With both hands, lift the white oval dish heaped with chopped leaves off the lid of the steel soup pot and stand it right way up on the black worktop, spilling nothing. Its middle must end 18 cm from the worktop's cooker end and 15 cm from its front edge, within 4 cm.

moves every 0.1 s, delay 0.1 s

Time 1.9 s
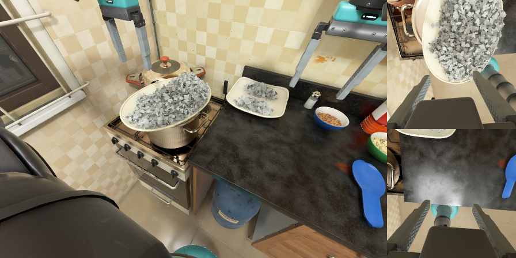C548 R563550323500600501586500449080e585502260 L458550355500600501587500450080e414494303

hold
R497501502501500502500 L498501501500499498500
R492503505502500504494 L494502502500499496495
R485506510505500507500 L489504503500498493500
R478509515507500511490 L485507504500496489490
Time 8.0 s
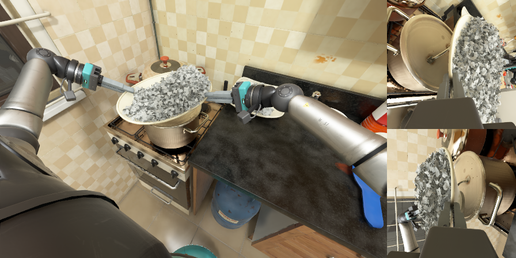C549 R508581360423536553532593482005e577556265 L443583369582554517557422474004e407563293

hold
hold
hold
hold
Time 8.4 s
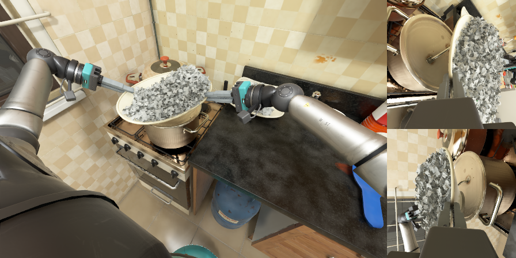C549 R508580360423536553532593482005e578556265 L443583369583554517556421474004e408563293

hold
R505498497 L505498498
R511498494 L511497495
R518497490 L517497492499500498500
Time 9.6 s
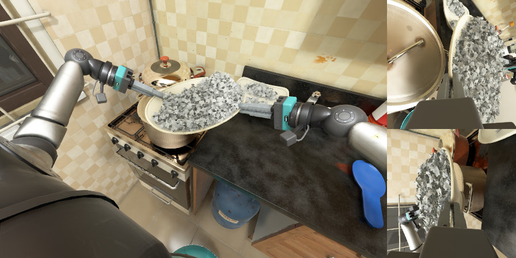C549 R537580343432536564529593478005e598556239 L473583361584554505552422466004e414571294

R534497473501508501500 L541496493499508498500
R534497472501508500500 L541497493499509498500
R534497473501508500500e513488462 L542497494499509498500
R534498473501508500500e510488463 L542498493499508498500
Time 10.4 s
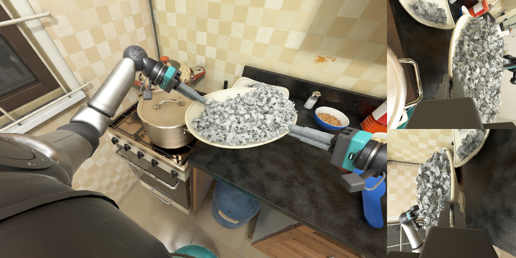C549 R566581321450536579522593472005e606549207 L509584354583554484542422455004e432574306

R530518482501503500500 L535517490499503498500
R524525486 L527524492
R518528490e492519492 L520527494
R510528494e490523496 L511526496
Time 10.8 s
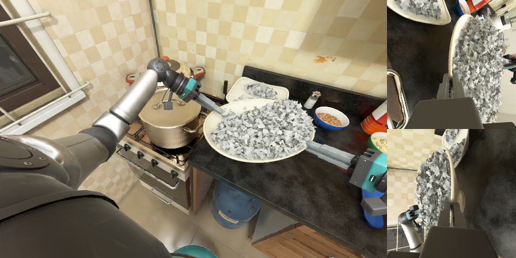C549 R577592315452536580521593471005e604554201 L521595350582554481541422453004e439578305

R504523496e490521499 L505522498
R501517498e492517500 L501516500
R500512499e493513500 L500511500
R499508500e494511500 L499507500
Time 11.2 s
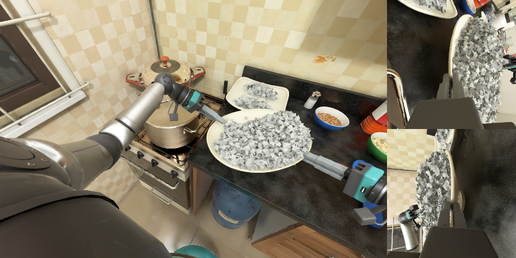C549 R579601314452536580521593471005e601562201 L523603350582554481541422453004e441581303

R499505499e495509500 L499505501
R499503499e497506499
Re499502500 L500499500499499499500
hold
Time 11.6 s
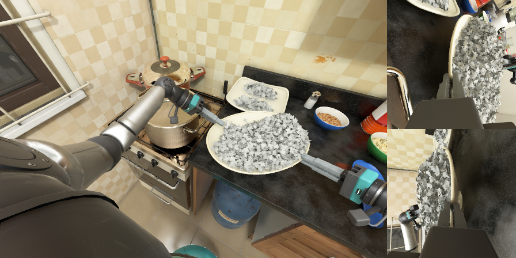C548 R579602314452535580521593471005e600564201 L523605350582554481540422453004e441581303

hold
hold
hold
hold
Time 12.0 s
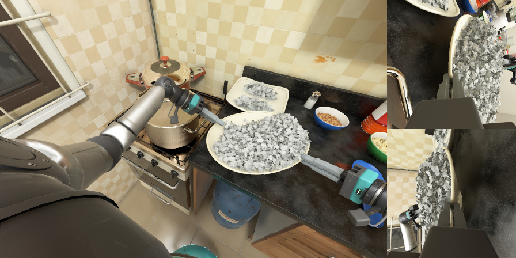C548 R579602314452536580521593471005e600564201 L523605350582554481540422453004e441581302

R500501500500500500510 L500500500498499499510
R500501500500500500508 L500500500498499499509
hold
R499500500
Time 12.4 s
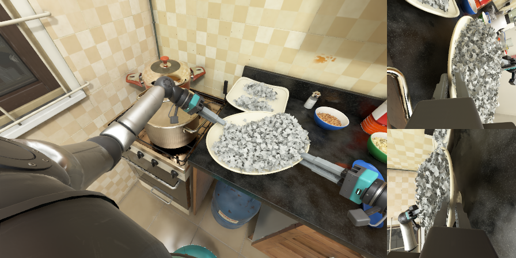C548 R579602314452536580521593471013e600564201 L523605350583553481540421454013e441581302

L500501500500500500500
R500499498 L498500500
R502498496e498501495 L496498501
R504497495e498502494 L494497501
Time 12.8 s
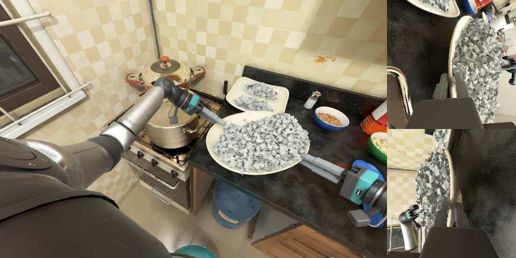C548 R579602314452536580521593471013e599564200 L522605350583553481540421454013e441581302

R504497495e498502494 L494496501
R505497493e499500493 L492495502
R505495490500500500519e499498491 L490493503500500500518
R508493485e498497486 L485490503
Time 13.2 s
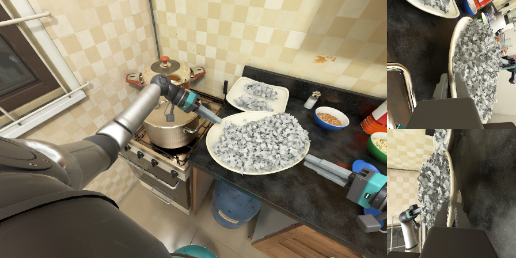C548 R581601310452536580521593471014e599564197 L519602351583553481540421454019e439580303

R512489480500500500540e497496481 L479485504500500500540
R513482479500500500540e498493480 L477477505500500500540
R511474481500500500540e499490481 L480470504500500500540
R509470487500500500538e502487486 L487468504500500500534
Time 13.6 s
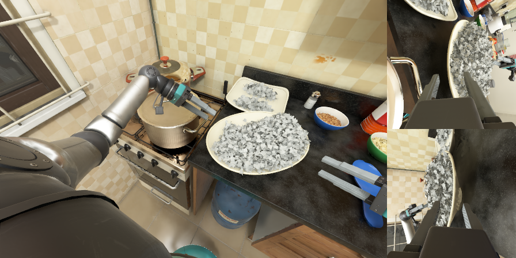C548 R586593302452536580521593471050e598561189 L510593353583553481540421454055e433577304

R505469493e505483491 L493468502
R502474497e506483494 L496473501
R501480498 L497480501
R501488499 L498488501
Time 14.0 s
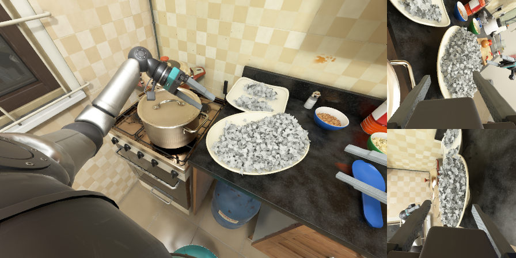C548 R587582299452536580521593471079e600554186 L507581354583553481540421454080e431573307

L500495500
hold
hold
hold
hold
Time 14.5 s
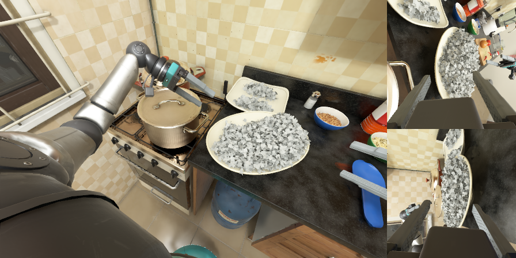C548 R588581299452536580521593471079e600553186 L507580354583553481540421454080e431572307

hold
R500501501
hold
hold
hold
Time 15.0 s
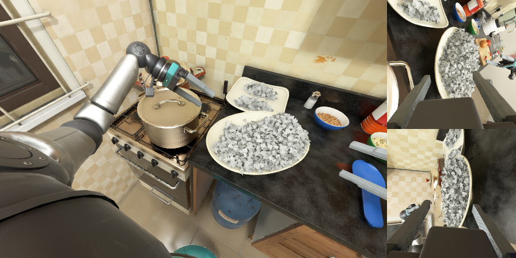C548 R588581300452536580521593471079e600554186 L507580354583553481540421454080e431572307

hold
hold
hold
hold
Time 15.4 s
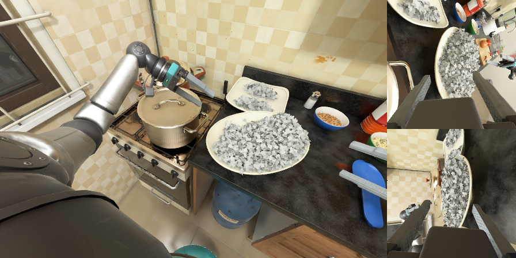C548 R588581300452536580521593471079e600554186 L507580354583553481540421454080e431572307

hold
hold
hold
hold
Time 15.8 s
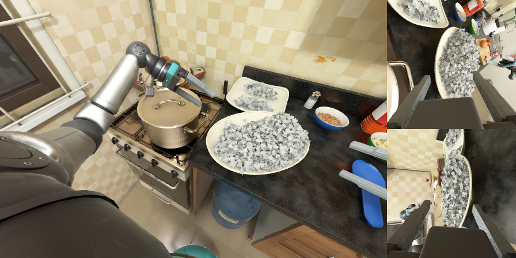C548 R588581300452536580521593471079e600554186 L507580354583553481540421454080e431572307

done
